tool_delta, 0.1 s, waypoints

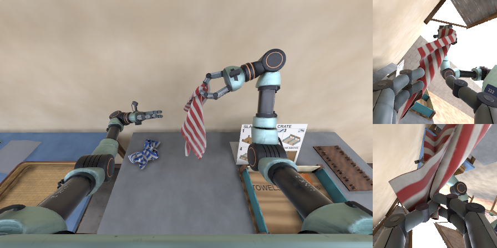R 61 264 408, -92 38 -8, 29 53 -79, 0, tips 0 -3 142, 12 7 144, -12 7 144. L -146 430 447, 96 -25 -12, -25 -57 -78, 34, tips 0 26 146, 12 -25 147, -12 -25 147. Base. Head 0 48. Camera 852, 0 74 67, 100 0 0

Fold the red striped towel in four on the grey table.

R494500500500500497500t500519487i500485492m500482492 L499502501496502491499t500500499i500499501m500500501 B500500500 E500498
